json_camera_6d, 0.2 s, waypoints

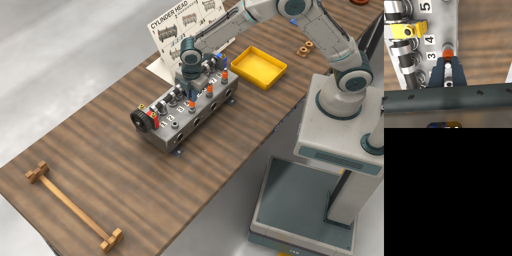R 0 -113 1485, 1 60 80, 79 48 -37, 11. Base. Camera 1312, 0 -61 -80
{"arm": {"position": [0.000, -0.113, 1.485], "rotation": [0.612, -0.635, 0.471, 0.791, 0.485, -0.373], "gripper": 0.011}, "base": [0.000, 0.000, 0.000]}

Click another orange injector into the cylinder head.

{"arm": {"position": [-0.001, -0.109, 1.489], "rotation": [0.612, -0.635, 0.472, 0.791, 0.485, -0.373], "gripper": 0.007}, "base": [0.000, 0.000, 0.000]}
